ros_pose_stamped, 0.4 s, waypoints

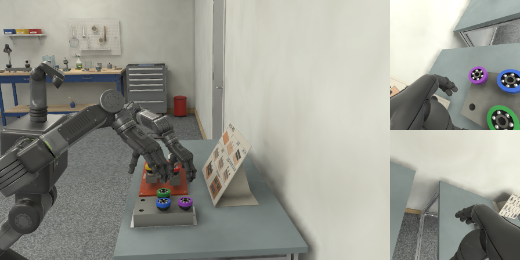R 474 -432 320, 0 0 -100, 88 -47 0, 96, tips 15 -12 123, 21 106 124, 4 106 125, -13 107 122, -28 104 102. L 579 -47 146, -1 1 -100, -77 64 1, 74, tips 15 -2 125, 24 -91 126, 6 -91 126, -10 -40 66, -21 -39 60. Base. Camera 535 -1391 706, 7 96 -26, 100 -8 -1
right_pose: {position: {x: 0.4740, y: -0.4318, z: 0.3204}, orientation: {x: -0.858, y: -0.514, z: 0.000, w: 0.002}}
right_gripper: {position: 0.0960}
right_thumb: {thumb_x: 0.0150, thumb_y: -0.0120, thumb_z: 0.1231}
right_index: {index_x: 0.0211, index_y: 0.1056, index_z: 0.1242}
right_middle: {middle_x: 0.0040, middle_y: 0.1063, middle_z: 0.1253}
right_ring: {ring_x: -0.0125, ring_y: 0.1067, ring_z: 0.1216}
right_little: {little_x: -0.0281, little_y: 0.1044, little_z: 0.1022}
left_pose: {position: {x: 0.5789, y: -0.0470, z: 0.1458}, orientation: {x: 0.425, y: -0.905, z: -0.006, w: 0.003}}
left_gripper: {position: 0.0742}
left_thumb: {thumb_x: 0.0154, thumb_y: -0.0021, thumb_z: 0.1247}
left_index: {index_x: 0.0237, index_y: -0.0912, index_z: 0.1258}
left_middle: {middle_x: 0.0064, middle_y: -0.0912, middle_z: 0.1257}
left_ring: {ring_x: -0.0098, ring_y: -0.0403, ring_z: 0.0660}
left_little: {little_x: -0.0214, little_y: -0.0391, little_z: 0.0597}
base: {forward: 0.0000, left: 0.0000, turn_left: 0.000}

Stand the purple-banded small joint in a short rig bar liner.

right_pose: {position: {x: 0.4739, y: -0.4316, z: 0.3207}, orientation: {x: -0.858, y: -0.514, z: 0.000, w: 0.003}}
left_pose: {position: {x: 0.5918, y: -0.1522, z: 0.1291}, orientation: {x: 0.425, y: -0.905, z: -0.003, w: 0.000}}
left_gripper: {position: 0.0745}
left_thumb: {thumb_x: 0.0154, thumb_y: -0.0019, thumb_z: 0.1247}
left_index: {index_x: 0.0236, index_y: -0.0914, index_z: 0.1258}
left_middle: {middle_x: 0.0064, middle_y: -0.0914, middle_z: 0.1257}
left_ring: {ring_x: -0.0098, ring_y: -0.0404, ring_z: 0.0656}
left_little: {little_x: -0.0213, little_y: -0.0388, little_z: 0.0591}
base: {forward: 0.0000, left: 0.0002, turn_left: 0.000}
